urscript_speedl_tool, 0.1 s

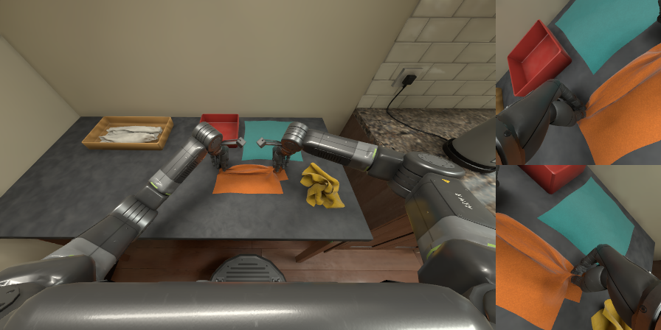R 123 570 416, 0 96 -29, -7 29 95, 0, tips 15 39 125, 22 51 126, 8 53 127, -13 47 122, -27 49 110. L -101 569 418, 0 96 -29, -7 -29 -95, 0, tips 16 -39 125, 22 -49 125, 8 -51 127, -13 -47 122, -28 -49 109. Base. Head 0 53. Camera 594, 0 80 60, 100 0 0

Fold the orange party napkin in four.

speedl(in_tool([-0.005, 0.023, 0.010, 0.03, -0.01, 0.00]), a=5) # right
rq_move(253) # right
set_thumb([0.000, 0.000, 0.000]) # right
set_index([0.000, 0.000, 0.000]) # right
set_middle([0.000, 0.000, 0.000]) # right
set_ring([0.000, 0.000, 0.000]) # right
set_little([0.000, 0.000, 0.000]) # right
speedl(in_tool([0.002, -0.025, 0.004, -0.05, 0.01, 0.00]), a=5) # left
rq_move(255) # left
set_thumb([0.000, 0.000, 0.000]) # left
set_index([0.000, 0.000, 0.000]) # left
set_middle([0.000, 0.000, 0.000]) # left
set_ring([0.000, 0.000, 0.000]) # left
set_little([0.000, 0.000, 0.000]) # left
set_base([0.000, 0.000, 0.00])
set_head([0.00, 0.00])
